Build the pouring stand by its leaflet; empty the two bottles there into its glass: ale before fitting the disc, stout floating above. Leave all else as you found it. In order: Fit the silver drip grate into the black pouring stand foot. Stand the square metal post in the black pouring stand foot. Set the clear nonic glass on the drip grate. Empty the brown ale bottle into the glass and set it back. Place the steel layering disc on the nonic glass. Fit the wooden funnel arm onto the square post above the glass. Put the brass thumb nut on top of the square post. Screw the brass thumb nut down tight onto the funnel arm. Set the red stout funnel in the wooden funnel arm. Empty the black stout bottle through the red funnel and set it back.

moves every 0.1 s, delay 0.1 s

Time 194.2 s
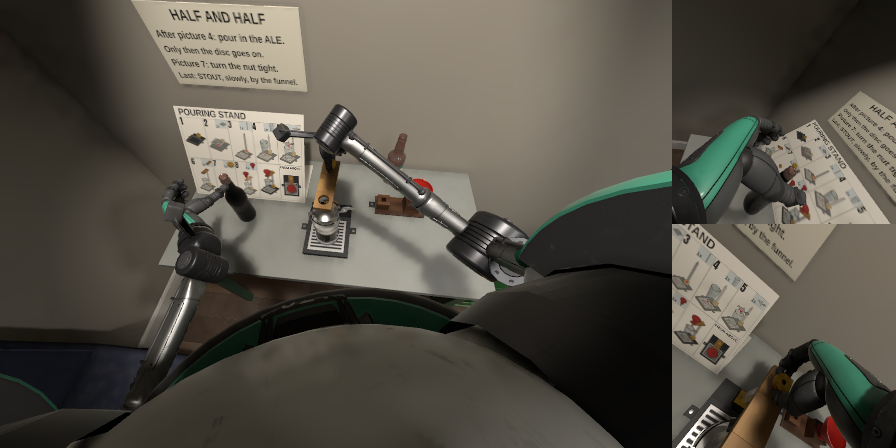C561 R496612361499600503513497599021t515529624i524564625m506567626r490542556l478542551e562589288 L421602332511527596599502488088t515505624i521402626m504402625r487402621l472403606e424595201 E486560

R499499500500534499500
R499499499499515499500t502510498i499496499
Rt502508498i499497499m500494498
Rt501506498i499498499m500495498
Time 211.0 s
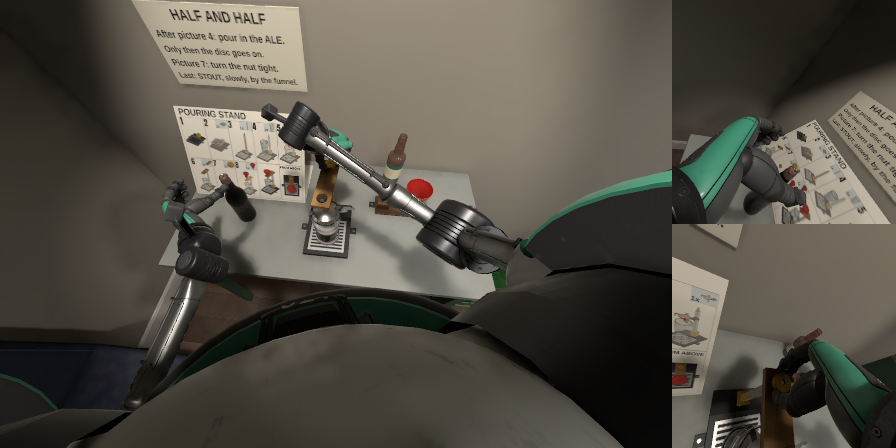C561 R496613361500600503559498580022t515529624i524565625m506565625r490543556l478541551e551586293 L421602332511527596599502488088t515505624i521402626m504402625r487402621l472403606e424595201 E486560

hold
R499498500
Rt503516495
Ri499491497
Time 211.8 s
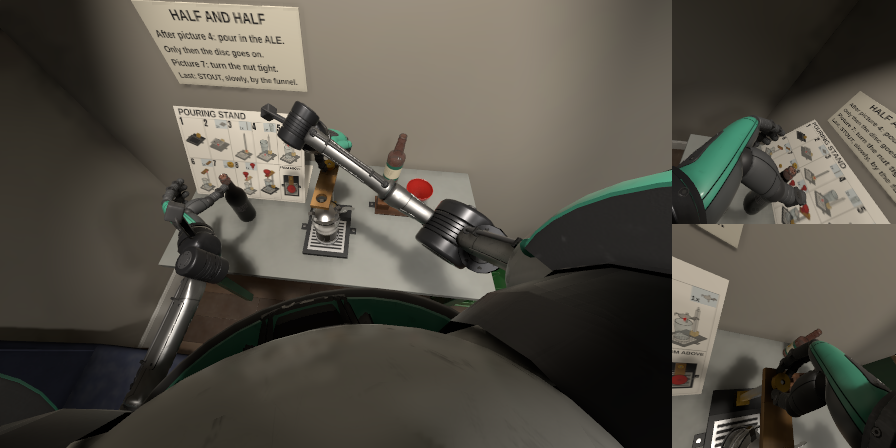C561 R496613361500600503559498581022t516529624i524565625m506565625r490543556l478541551e550586293 L421602332511527596599502488088t515505624i521402626m504402625r487402621l472403606e424595201 E486560

R500498500501489500500t500501500i500501500m500500499
R501498499501473499500t500499500m500501500e531499500
R501499498500456499500t500499500i500501500m500502500
R502499497500447498500t500498500i500502500m500502500
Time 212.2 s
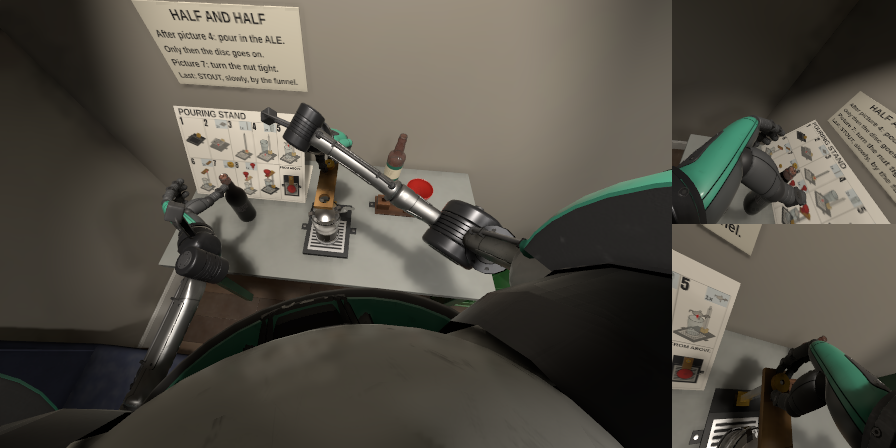C561 R496612361500600503544497590025t516527624i524567626m506566625r490543556l478541551e556586293 L421602332511527596599502488088t515505624i521402626m504402625r487402621l472403606e424595201 E486560

R501500496500444499500t500498500i500503500m500503500
R500500497500444499500t500493500i500506500m500507500r500500503l500500502
R500500498500444499500i500505500m500506500r500499504l500499503
R501500499500444499500t499496500r500498507l501498506
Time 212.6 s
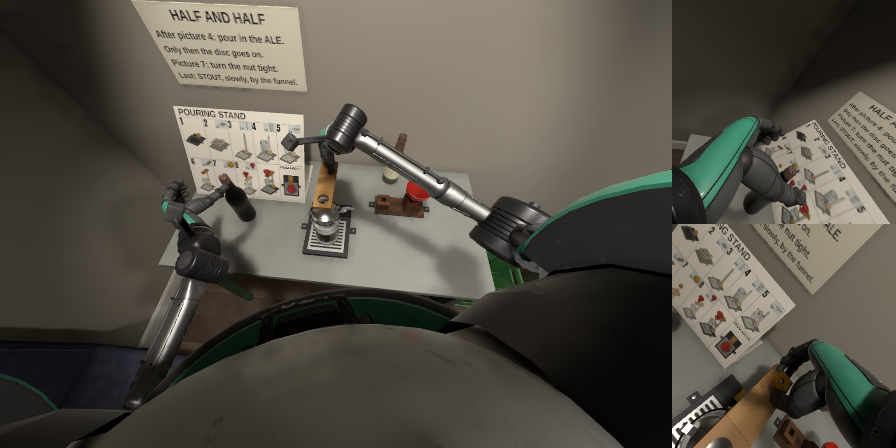C561 R496612360501600503470497595032t516524624i524571626m506571625r490543557l478541552e575582292 L421602332511527596599502488088t515505624i521402626m504402625r487402621l472403606e424595201 E486560

R502500500500444499500t499498500
R502500500499444499500r500501503l500500503
R501500501499444499500r500500502l500500502
R501500501500444499500
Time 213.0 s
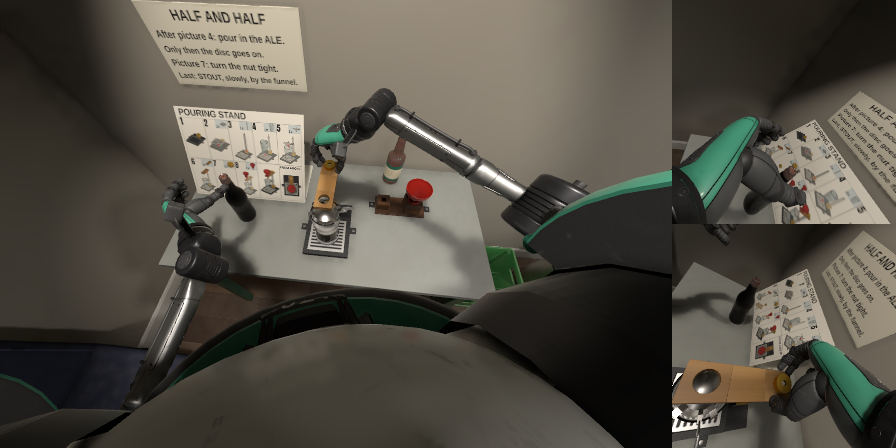C561 R496612360501600504412500547040t515519624i524574626m506574625r490541563l479540557e583573297 L421602332511527596599502488088t515505624i521402626m504402625r487402621l472403606e424595201 E486560

R500499501500444499500
R500499501499444499500r500499501l500500501
R499499501499444499500
R500500501500444498500r500500501
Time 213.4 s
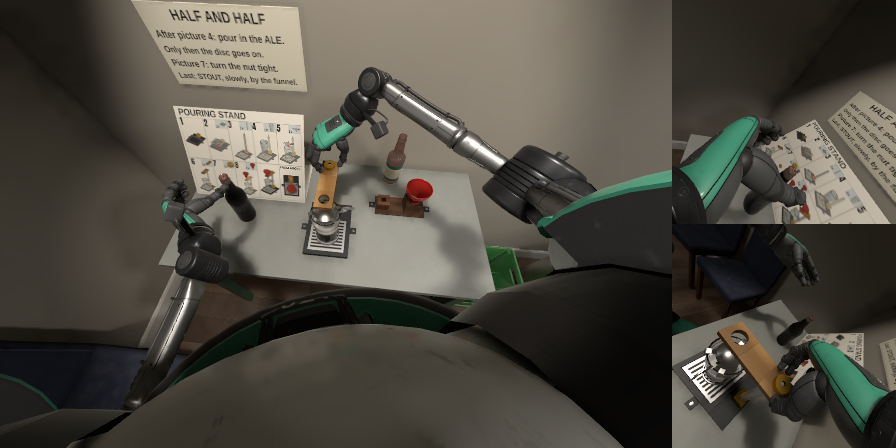C561 R497612360501600504404502471040t515519624i524574626m506574625r490541565l478539559e573567306 L421602332511527596599502488088t515505624i521402626m504402625r487402621l472403606e424595201 E486560

R500499501500448498500
R500499500500463498500
R500499499500481499500
R501500500500493499500
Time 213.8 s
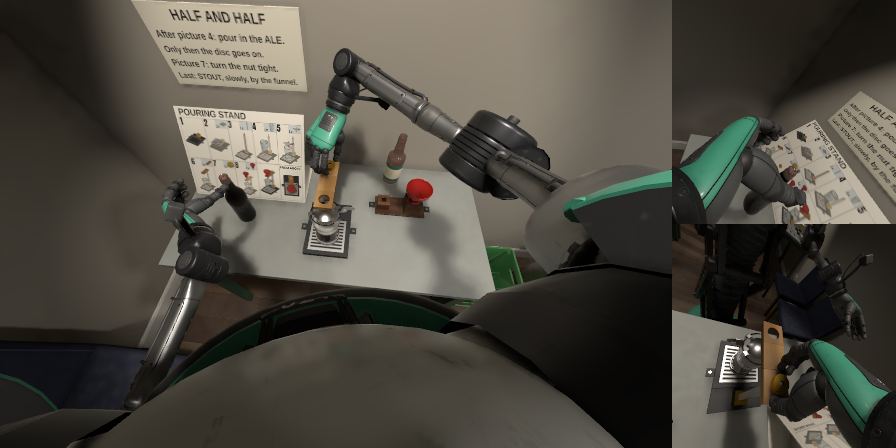C561 R496612360499600504445503417040t515519624i524574626m506574625r490540566l478539559e554559314 L421602332511527596599502488088t515505624i521402626m504402625r487402621l472403606e424595201 E486560

hold
R501500500
hold
hold
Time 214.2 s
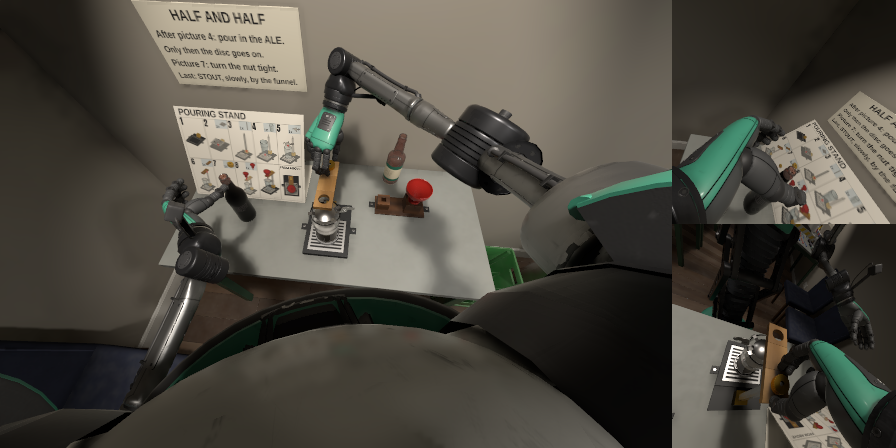C561 R496612360500600504450503413040t515519624i524574626m506574625r490540566l478539559e552558315 L421602332511527596599502488088t515505624i521402626m504402625r487402621l472403606e424595201 E486560

hold
hold
hold
R501501500
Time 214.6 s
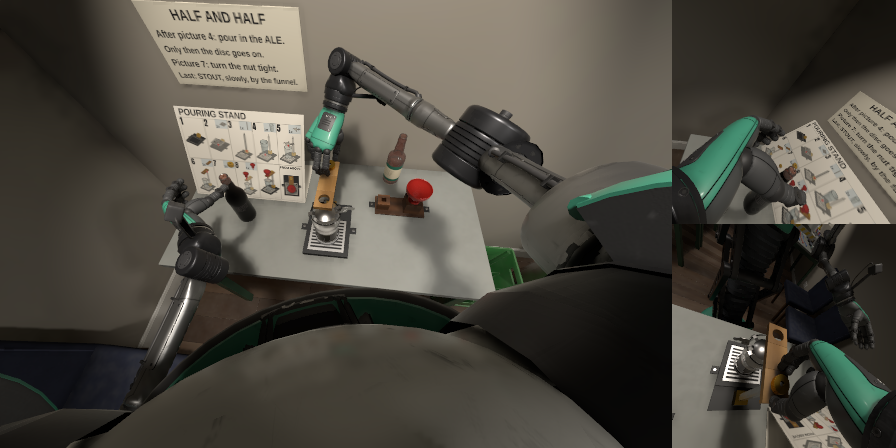C561 R497612360500600504450503414040t515519624i524574626m506574625r490540566l478539559e552558315 L421602332511527596599502488088t515505624i521402626m504402625r487402621l472403606e424595201 E486560

hold
hold
hold
R500500501t500503500i500497500m500497500
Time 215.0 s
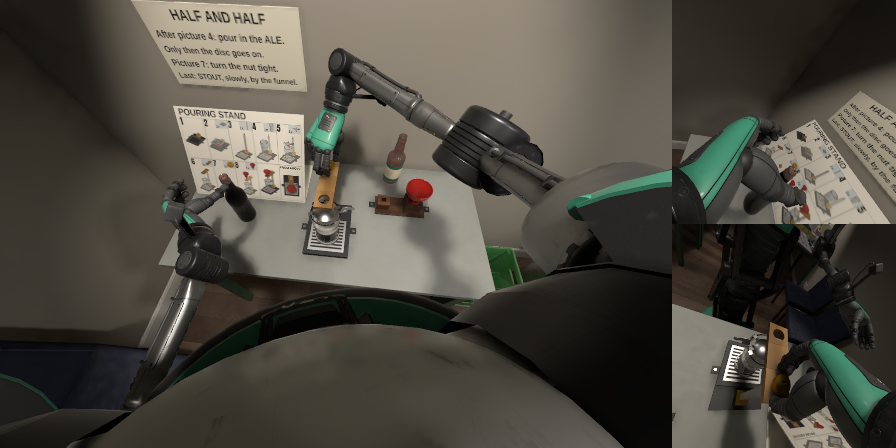C561 R497612360500600504450503414040t515519624i524574626m506574625r490540566l478539559e552559314 L421602332511527596599502488088t515505624i521402626m504402625r487402621l472403606e424595201 E486560

R501500502500501500500t500509500i500494500m500492500
R501500501500502500500t500505500
R501500500500503500500t500505500i500494500
R500500500500507500500t500504500i500495500m501496500
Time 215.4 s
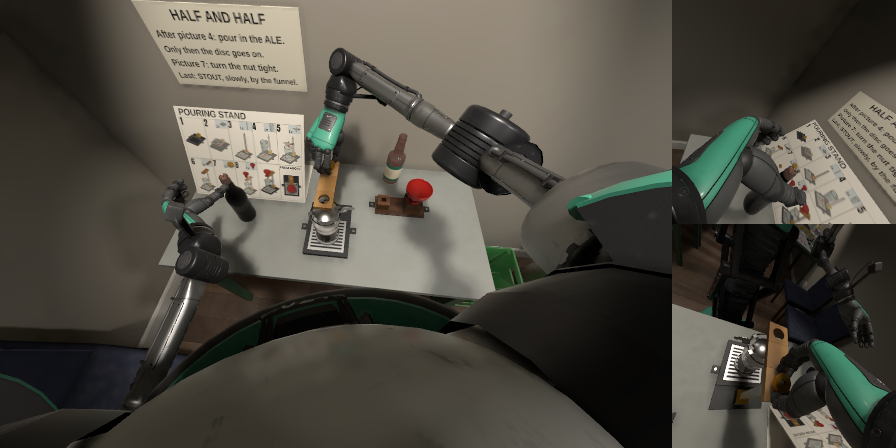C561 R497612361500600504449503414028t515525624i524569626m506568625r490540566l478539559e552558315 L421602332511527596599502488088t515505624i521402626m504402625r487402621l472403606e424595201 E486560

R500500500500514501500t500501500i500499500m500499500
R500500500500530501500t501510497i499496498m500495498r500500499l501500499
R500500500500546502500t502519494i499492497m499491496r500500497l501500497e546520484
R500500500500554502500t503521493i498490497m500490496
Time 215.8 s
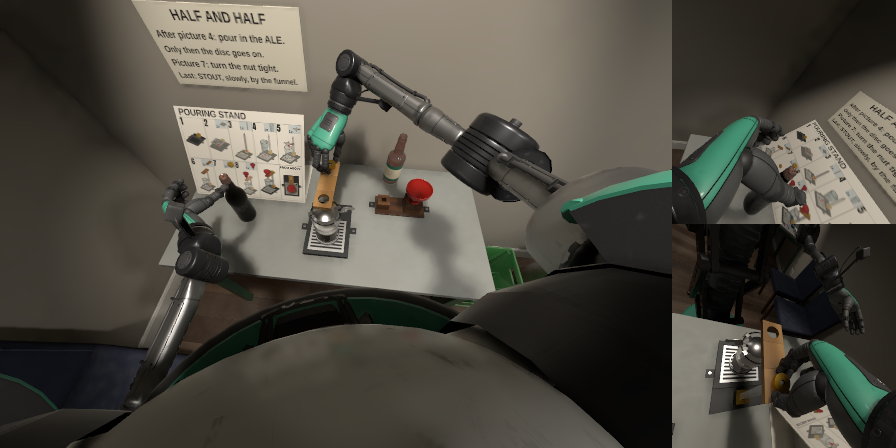C561 R497613361500600504431503427024t514527624i524566625m506566625r490540566l479539559e559562313 L421602332511527596599502488088t515505624i521402626m504402625r487402621l472403606e424595201 E486560

R500500499500556502500t503521493i498489497m500490496r500500497l501500497
R500500499500556502500t504521493m500489496r500500497
R499500499500556503500r500500497l500500498
R499499500501555502500t505520493m499490496r500500497l500500498
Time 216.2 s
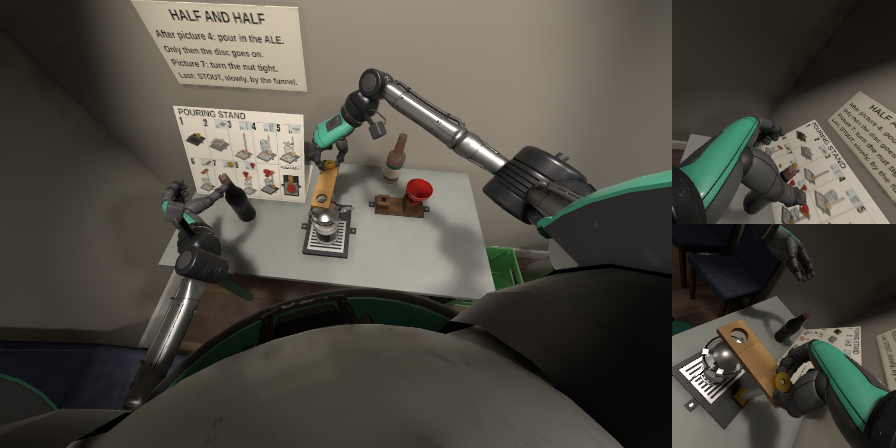C561 R497613361501600503400501495021t513529624i524565625m506565625r490540562l479540556e577569303 L421602332511527596599502488088t515505624i521402626m504402625r487402621l472403606e424595201 E486560

R499499499501555502500t506519494i499491497r500500497l500500498
R498499499501556502500t508517495i499492498m499490496l500501498
R498499500501554502500t509516495i499494498m500490496r500501498l500501498
R499498501501542502500t507513496i499498499
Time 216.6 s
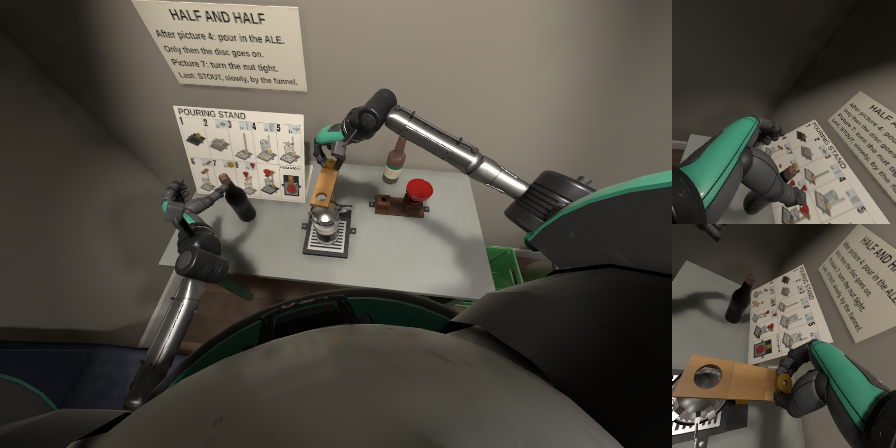C561 R497613360501600503425499566020t512530623i524562624m506567625r491540558l479540553e584573296 L421602332511527596599502488088t515505624i521402626m504402625r487402621l472403606e424595201 E486560

R500498501501529501500t507512497l500501499
R501499501500522501500t507514496i499497499m499487495r499501499
R501500500500495500500t506515496l500501499
Rt500513496i500495499m499487495r499501499
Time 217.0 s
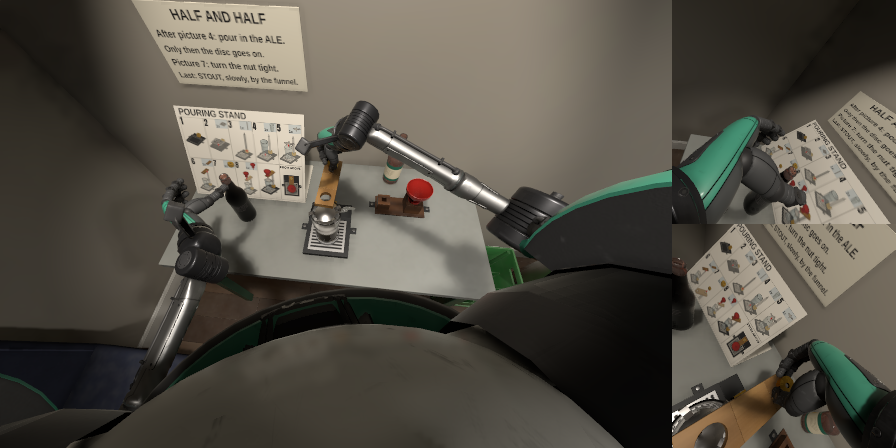C561 R497613361500600503463497593016t518533623i523560623m507566625r490541557l478541551e579579293 L421602332511527596599502488088t515505624i521402626m504402625r487402621l472403606e424595201 E486560

Rr500502499
Rt497511497
Rt497512496m499486495
R500500500500499500500t498508498m500491497
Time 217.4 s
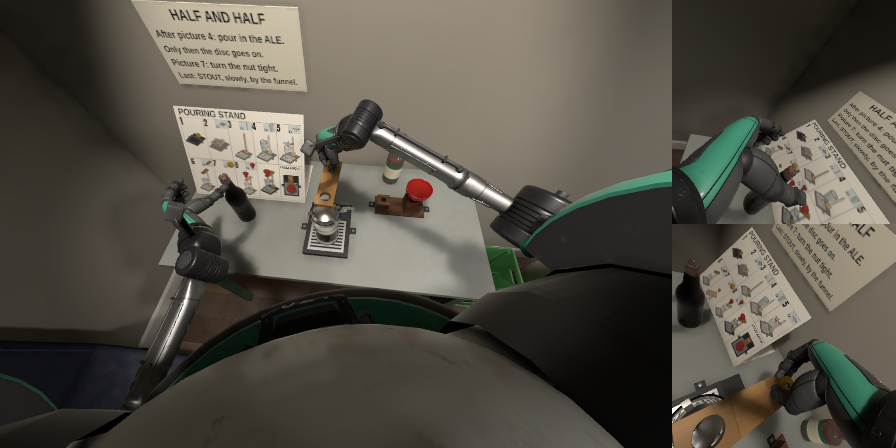C561 R496613361499600503453497588012t520534623i523556623m506566625r490543556l478542551e580578294 L421602332511527596599502488088t515505624i521402626m504402625r487402621l472403606e424595201 E486560

R501500500500495499500t500502499i500501500m500498499r500499500
R501499500500492499500t501499500m500501500
R501499499500489499500t500499500i500502500m500502500
R500499498500488500500t499498500i500502500m500502500
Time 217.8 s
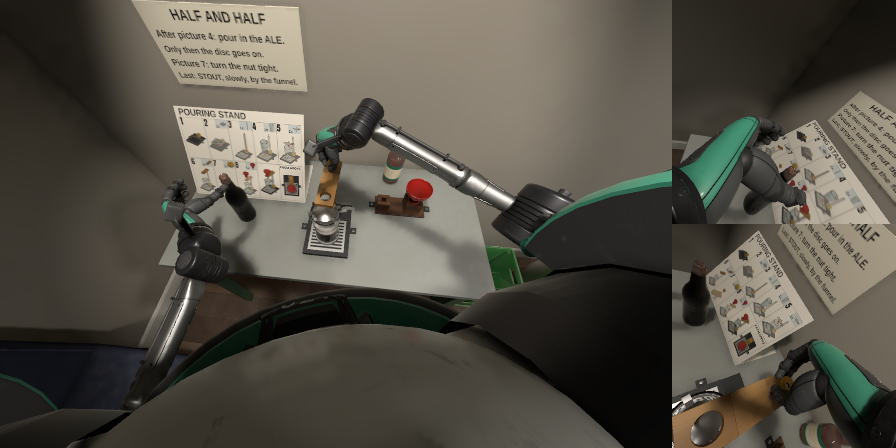C561 R496613361500600503447497585014t520533623i523557623m506567625r490542556l478542551e581577294 L421602332511527596599502488088t515505624i521402626m504402625r487402621l472403606e424595201 E486560

R501499497500490500500t499497500i500503501m500502500
R500498498500493500500t498491501i500509502m500506500r500499502l500499501
R500499499500496500500t497490501i501512502r500499504l501498505
Rt497491501i501511501l500499504
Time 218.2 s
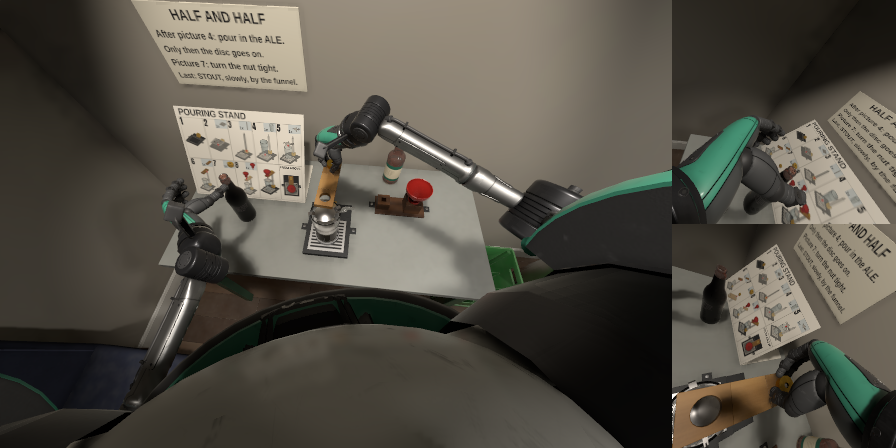C561 R497612360500600504437497578019t520530623i523560623m506569625r490542556l478542551e583575295 L421602332511527596599502488088t515505624i521402626m504402625r487402621l472403606e424595201 E486560

Rt497495501r500499506l501498504
Rt498497500i500503500l500499504
Rr500499504l501499504
Rl500500502
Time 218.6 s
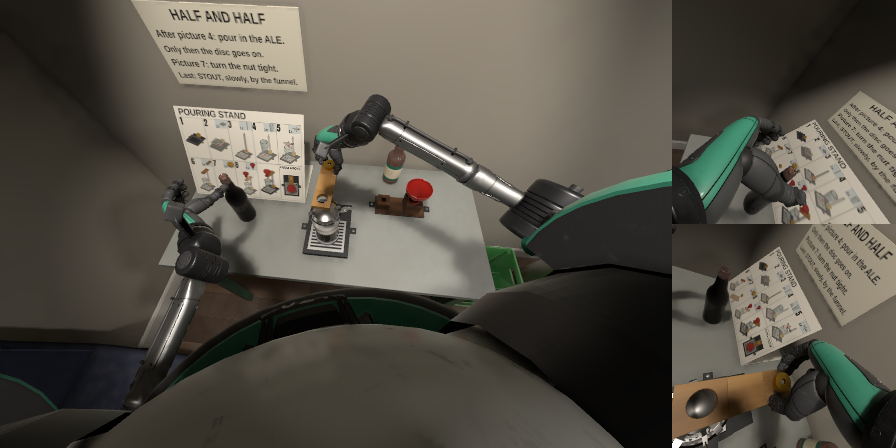C561 R496612360500600503435497576039t516520625i524573625m506574625r490540563l479539557e583575295 L421602332511527596599502488088t515505624i521402626m504402625r487402621l472403606e424595201 E486560

Ri500501500r500500502l500500501
hold
R500499500t499504500i500497500m500496500
R501499501t499509500i500491500m500490500
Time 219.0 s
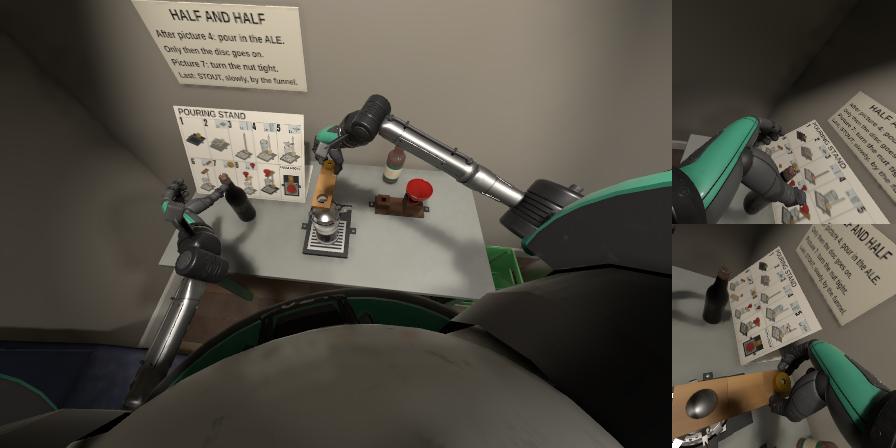C561 R496612360500600503435497576040t516519624i524574625m506574625r490540566l478539559e583575295 L421602332511527596599502488088t515505624i521402626m504402625r487402621l472403606e424595201 E486560

R501498502t500511500i500489500m500488500
R501499502500501500500t500505500i500495500m500498499
R500499501t501511497i499498499m500496497r500500499l501500499
R500499500500501500500t502524491i498493497m500489494r500500497l501501498
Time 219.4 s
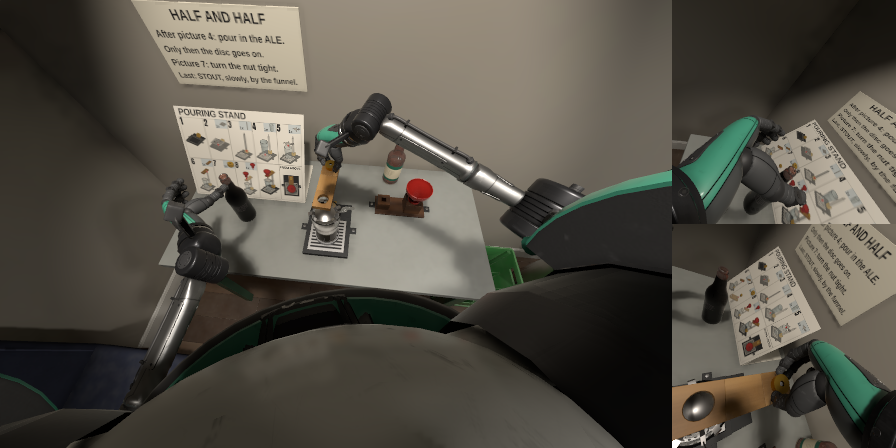C561 R497612360500600503435497576024t515526625i524565625m506566626r490540566l478539559e583575295 L421602332511527596599502488088t515505624i521402626m504402625r487402621l472403606e424595201 E486560

R500499500500502500500t504532486i498486495m500483493l501501497
R500499500500503500500t503530487i498485495m499482492r500500497
R499498500500505500500t503527489m499482493r500500497l500500498
R499498499500509501500t503530488i498484495m499480492r500500497l500500498
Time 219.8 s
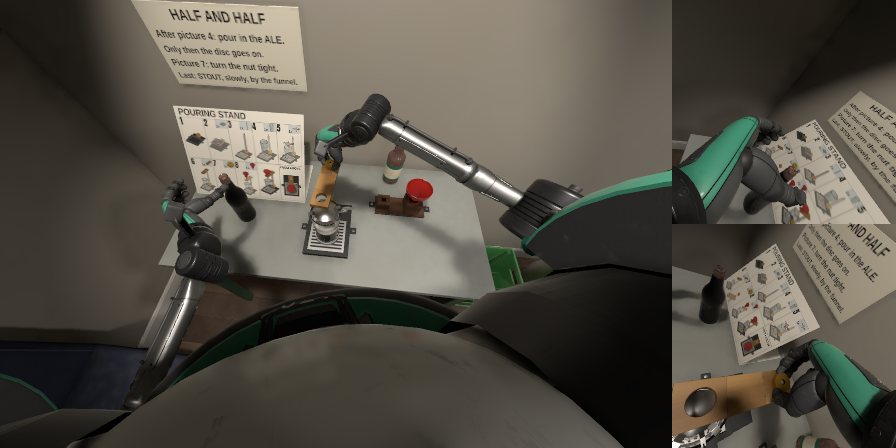C561 R497612361500600503438498578020t515531623i524565624m506567625r490540563l479540556e583575295 L421602331511527596599502488088t515505624i521402626m504402625r487402621l472403606e424595201 E486560

R500499499500512501500t504530487r500500497l500500498
R500499500500514500500t505531486i498486495r500500497l500501498
R500499500500514500500l500501498
R499499499500514500500
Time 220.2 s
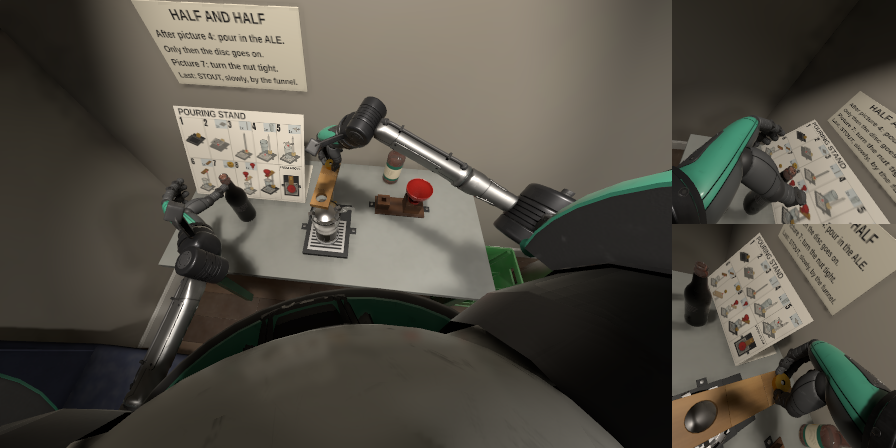C561 R497612361500600503450497586020t513530623i524563624m506567625r491540559l479540554e581577294 L421602332511527596599502488088t515505624i521402626m504402625r487402621l472403606e424595201 E486560

R500499499500514500500t508531487r499501498l500501498
R500499500500514500500
R501498500500514500500
R501498500500514500500t512530487m499479491r500502499
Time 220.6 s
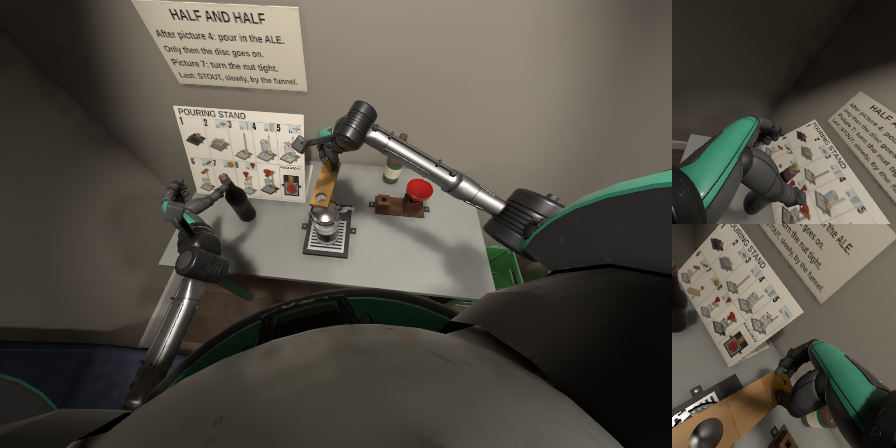C561 R497612360500600503465497594019t510531623i524563624m506567625r490541557l478541552e578580293 L421602331511527596599502488088t515505624i521402626m504402625r487402621l472403606e424595201 E486560

R501498500500513500500
R501498500500510500500
R501498499500507500500t515530488m501480491r500501500
R501498499500506500500
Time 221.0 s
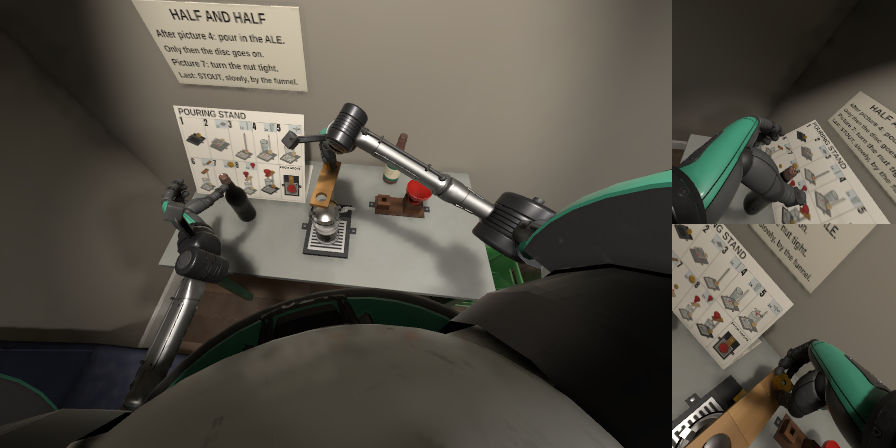C561 R497612361500600503482497598018t508531623i525562624m504567625r490542556l478542551e574582293 L421602331511527596599502488088t515505624i521402626m504402625r487402621l472403606e424595201 E486560

R501498499500505500500
R501498500500505500500t516529488
R501498500500505500500
hold
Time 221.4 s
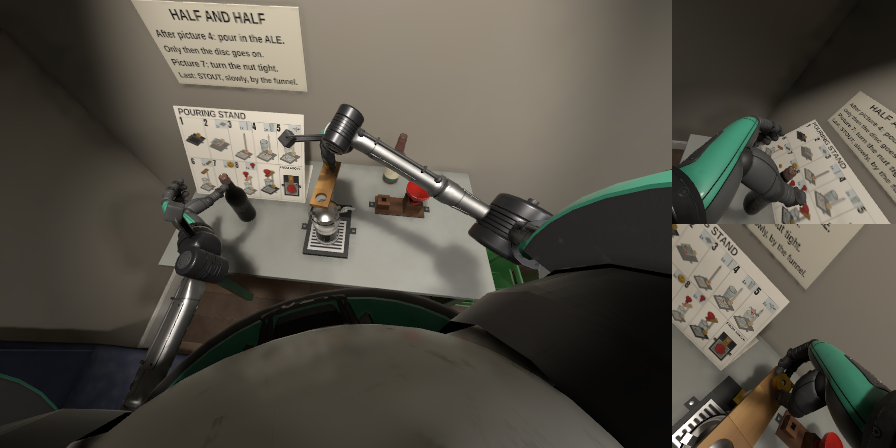C561 R497612361500600503489497599019t509531623i525562624m507567625r490543556l478542551e573582293 L421602331511527596599502488088t515505624i521402626m504402625r487402621l472403606e424595201 E486560

Rt517529488
hold
Rt518529488
Rt512519494i497492498m499487495
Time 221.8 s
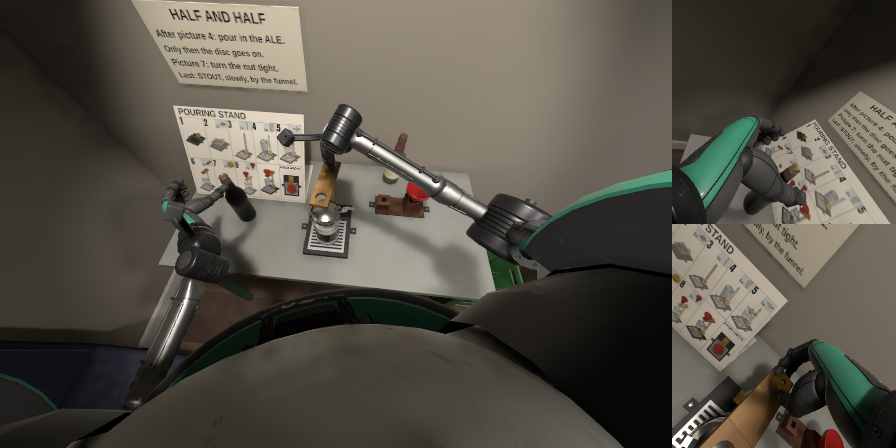C561 R497612361500600503491497600019t510531623i526562624m507567625r490543556l478542551e572582293 L421602331511527596599502488088t515505624i521402626m504402625r487402621l472403606e424595201 E486560

Rt503505499i499498499m500497499
Rt499499500i500501500m500501500
Rt500499500m500501500
Rt501499500i500502500m500501500
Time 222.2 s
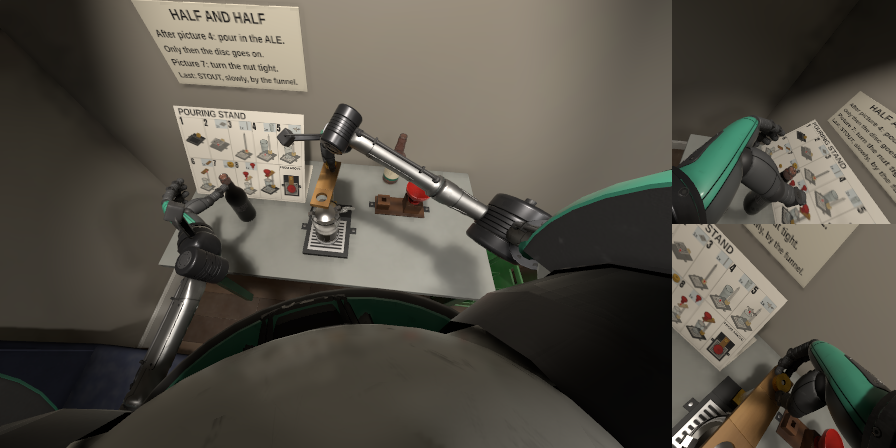C561 R497612361500600503492497600022t509529623i526563624m506568626r490543556l478542551e572582293 L421602332511527596599502488088t515505624i521402626m504402625r487402621l472403606e424595201 E486560

Rt501499500i500502500m500502500
Rt502492500i500507500m500506500r500499502l500499501
Rt504486500i499515500m500511499r500500504l501497503
Rt504484500i498517500m500514499r500499503l501498505
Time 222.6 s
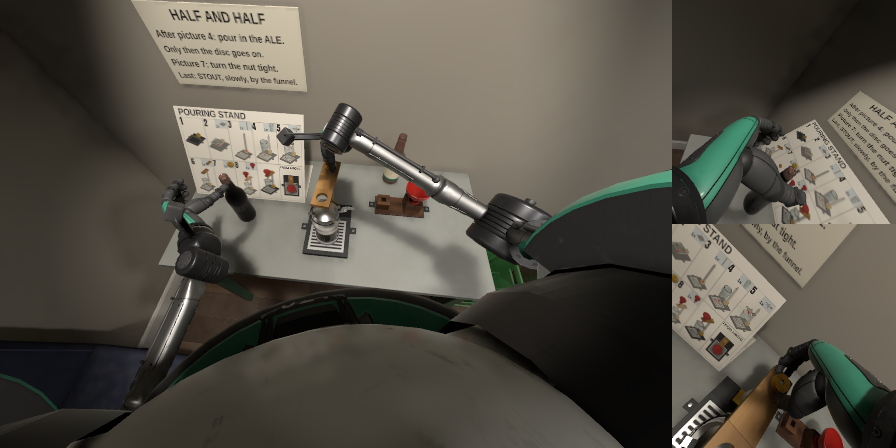C561 R497612361500600503492497600029t510526624i526568625m507572626r490543556l478541551e572582293 L421602332511527596599502488088t515505624i521402626m504402625r487402621l472403606e424595201 E486560

Rt503484501i498517501m500516500r500498506
Rt502484501i499516501m500516500r500498505l500500502
Rt501483500i500517500m500517500r500499505l500500502
Rt501484498i500513499m500515499r500500502
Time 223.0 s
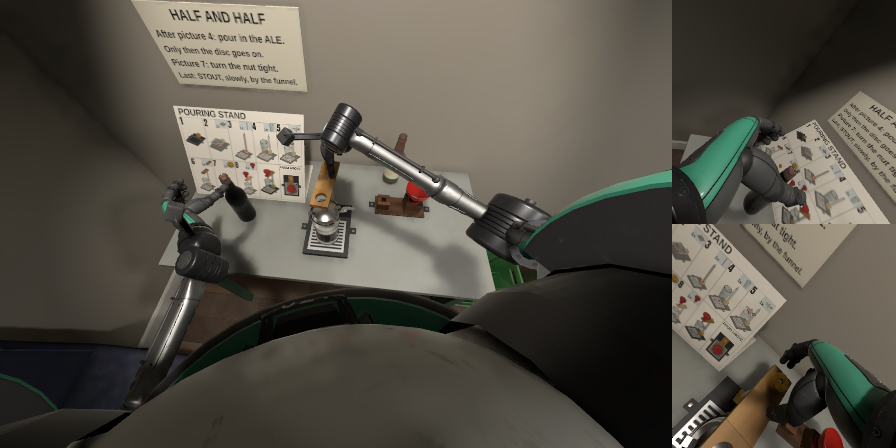C561 R497612361500600503492497600071t514505625i524591626m507591626r490540563l479539556e572582293 L421602332511527596599502488088t515505624i521402626m504402625r487402621l472403606e424595201 E486560

Rt500490499i499506500m500509500r500500502l500500502
Rt500495499i499504499
Rl500500502
hold
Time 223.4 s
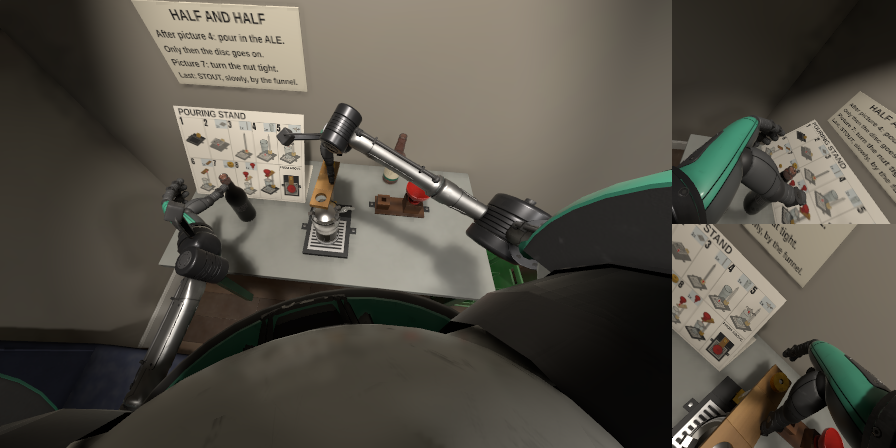C561 R497612361500600503492497600096t515488623i523603625m507606625r490540566l478539558e572582293 L421602332511527596599502488088t515505624i521402626m504402625r487402621l472403606e424595201 E486560

hold
hold
hold
R500496500
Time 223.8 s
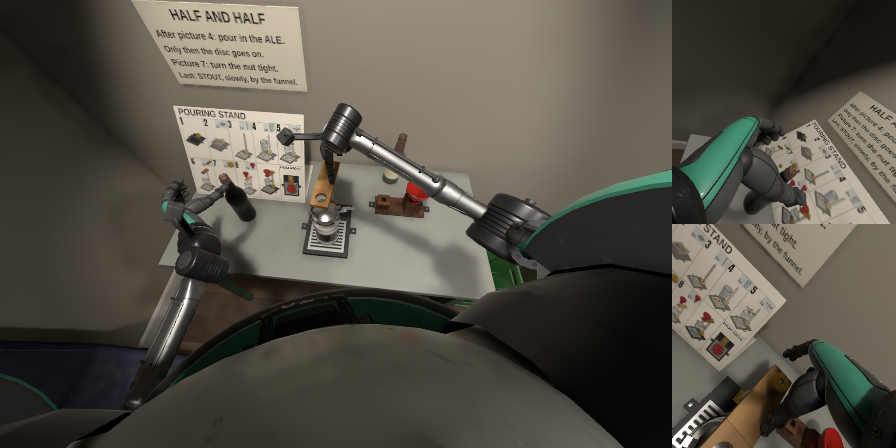C561 R497612361500600503492497600096t515489623i523603625m507606626r490540566l478539560e572582293 L421602332511527596599502488088t515505624i521402626m504402625r487402621l472403606e424595201 E486560

R500487500e501495506
R503476500500499500500
R512469501500494500500
R522468503500489500500
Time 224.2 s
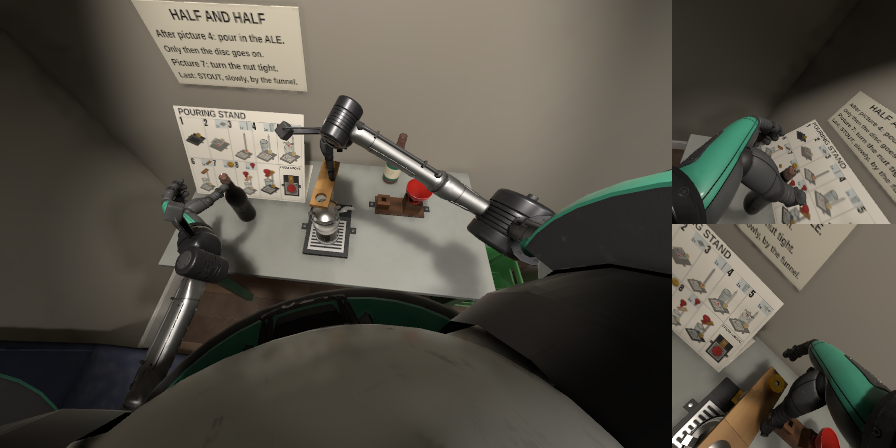C561 R497607361500600503492497600096t515489623i523603625m507606626r490540566l478539560e572581295 L421602332511527596599502488088t515505624i521402626m504402625r487402621l472403606e424595201 E486560

R532474505500485500500
R539481505499483500500
R543490505499482500500
R545498506499481500500
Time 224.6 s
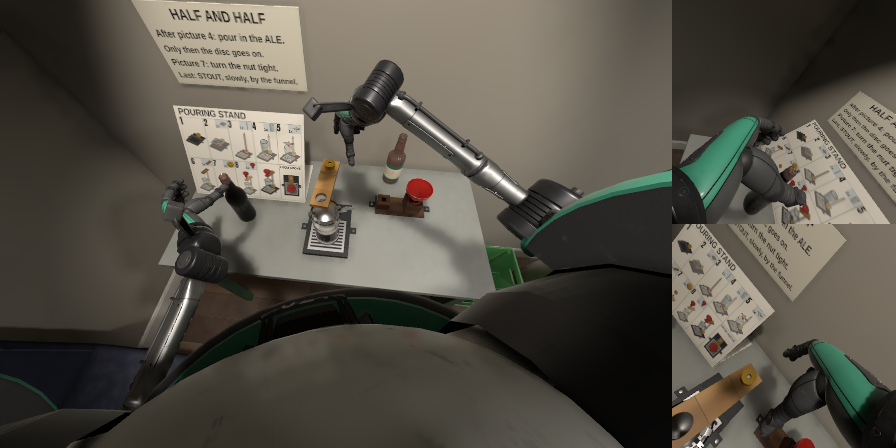C561 R509596362500600503473497596096t515489623i523603625m507606626r490540566l478539560e585575294 L421602332511527596599502488088t515505624i521402626m504402625r487402621l472403606e424595201 E486560

R547505506500481500500
R548511506500481500500
R548517505500481499500
R548522505499481499500
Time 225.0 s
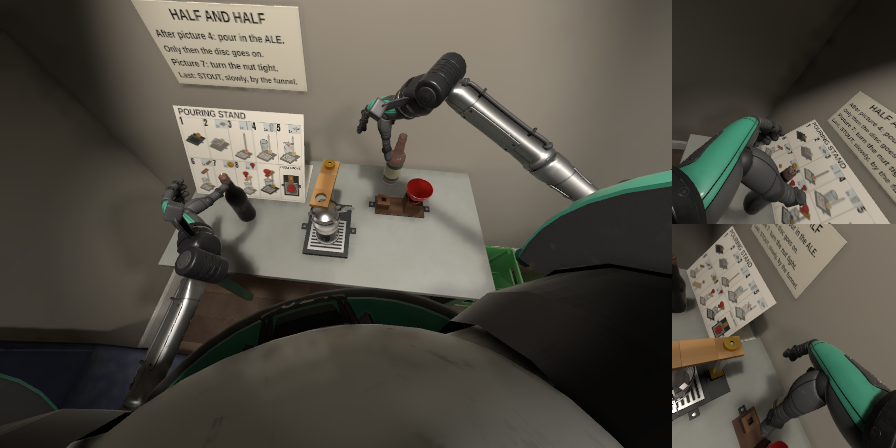C561 R527597364499600503448497586096t515489623i523604625m507606626r490540566l478539560e602566286 L421602332511527596599502488088t515505624i521402626m504402625r487402621l472403606e424595201 E486560

R547527504499481500500
R545530504499480500500
R543533503500480500500
R541536501500481500500
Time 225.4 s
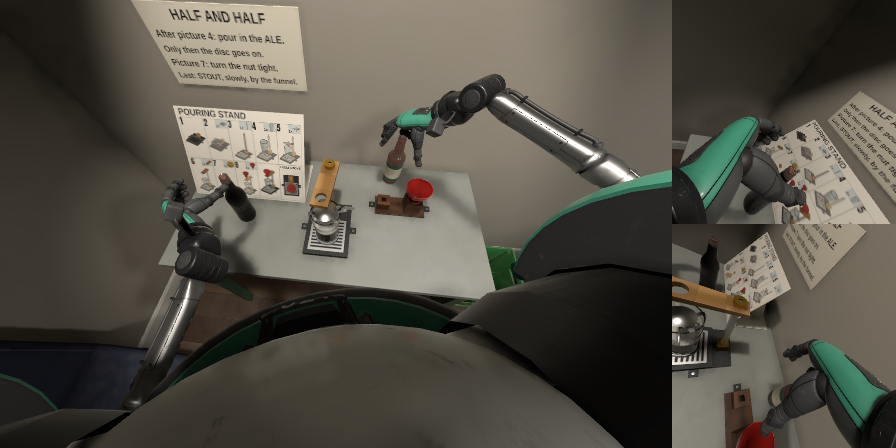C561 R544606366499600502430498571096t515489623i523604625m507606626r490540566l478539560e611559279 L421602332511527596599502488088t515505624i521402626m504402625r487402621l472403606e424595201 E486560

R538539500500481500500
R534540499499481499500
R530539498500481499500
R524535497500483499500
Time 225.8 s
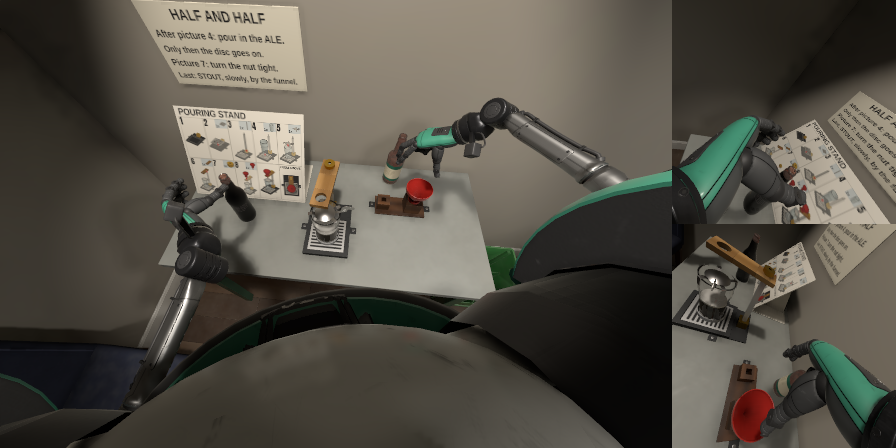C561 R561621366499600501413498550096t515489623i523604625m507606626r490540566l478539560e609562278 L421602332511527596599502488088t515505624i521402626m504402625r487402621l472403606e424595201 E486560

R516525497500488500500
R508515498500492500500
R504507499
hold
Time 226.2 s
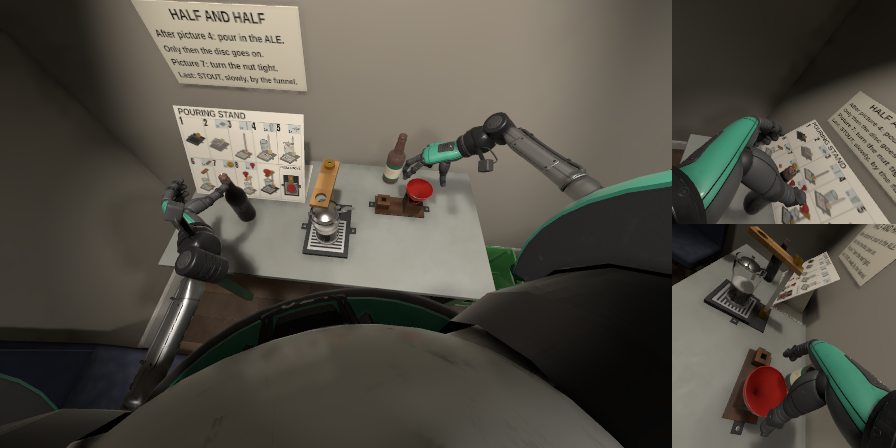C561 R570634365499600501405499530096t515489623i523604625m507606626r490540566l478539560e605567280 L421602331511527596599502488088t515505624i521402626m504402625r487402621l472403606e424595201 E486560

hold
R500507500500499499500
R500515499
R500523498500499499500
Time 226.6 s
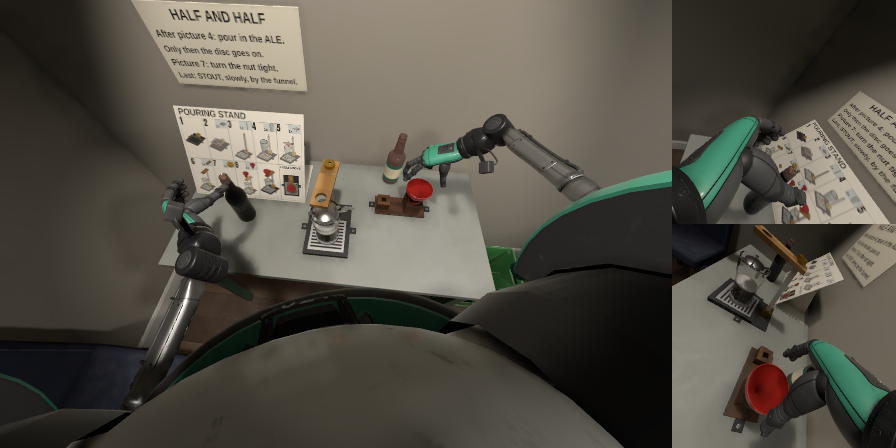C561 R571635365500600501404499529096t515489623i523604625m507606626r490540566l478539560e604568281 L421602332511527596599502488088t515505624i521402626m504402625r487402621l472403606e424595201 E486560

R500526499
R499522499
R500513500
R500505500
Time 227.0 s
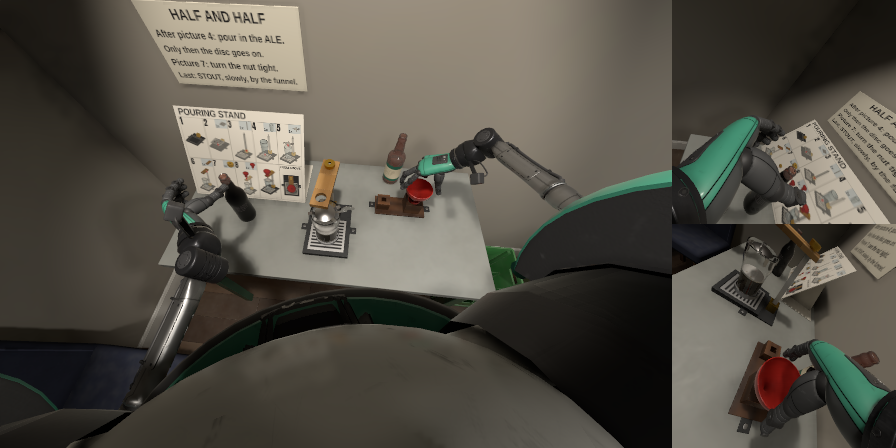C561 R570645364500600500404500528096t515489623i523604625m507606626r490540566l478539560e600571282 L421602332511527596599502488088t515505624i521402626m504402625r487402621l472403606e424595201 E486560

R500502500
hold
hold
Rt500505502i500498501m500498500
